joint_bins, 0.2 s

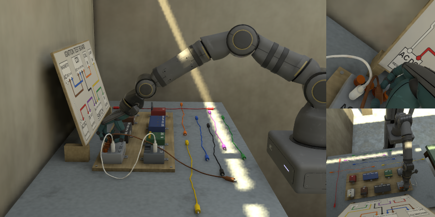R joints 16 55 13 69 -22 21 21, 675 -71 62, 2 8 -100, 97 -24 0, 12, tips 15 22 91, 14 57 92, 5 37 62. Torso joints 521. Base. Camera 500 1036 470, 1 -97 -26, -100 -1 1

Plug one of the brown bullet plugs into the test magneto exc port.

129 128 128 128 128 128 127 15 128 132 128 129 124 128 128 128 128 128 128 128 128
